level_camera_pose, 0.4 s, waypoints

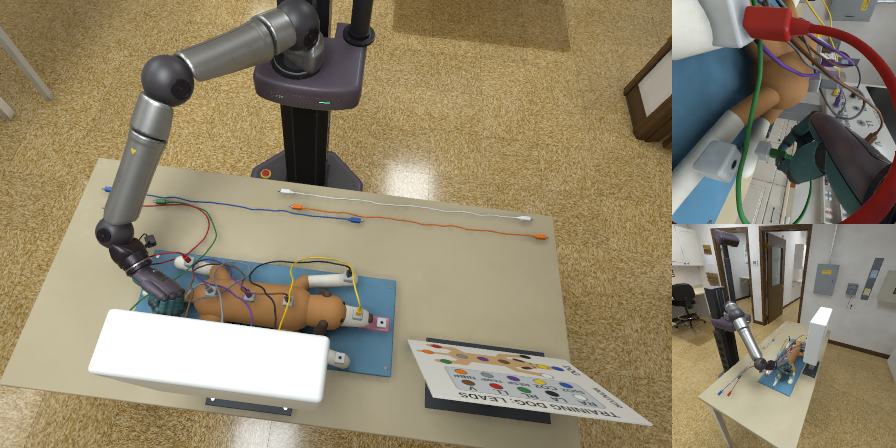R -337 995 219, -5 58 -81, 99 -8 -12, 0, tips 13 37 123, 16 58 125, 7 45 62, -11 43 56, -22 42 51. Base. Camera 1079, 5 90 44, 100 -5 0
R416749305495558419599492488000t500500500i500500500m500500500r500500500l500500500 B500500500

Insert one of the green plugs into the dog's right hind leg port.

R416748305495559419599493488000t507531484i507468482
